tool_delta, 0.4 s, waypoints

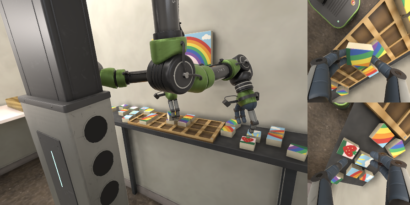R 343 323 635, 13 98 14, -4 -13 99, 54, tips 0 -36 145, 12 35 147, -12 35 147. L 70 320 817, 6 100 7, -12 -6 99, 51, tips 0 34 145, 12 -34 146, -12 -34 146. Base. Camera 408, -3 29 96, 100 10 0

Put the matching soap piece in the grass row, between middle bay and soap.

R404415503510516439501t500500500i500500500m500500500 L411403501502492565485t500487497i500510498m500510498 B500500500
